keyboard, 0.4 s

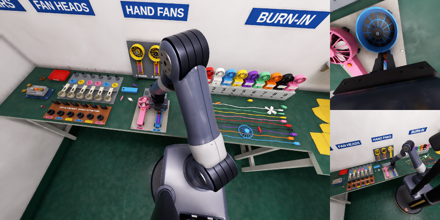R -37 706 395, 0 100 0, 99 0 -12, 11. Base. Camera 743, 0 87 49, 100 0 0

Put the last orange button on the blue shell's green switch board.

> f1 w1 x2
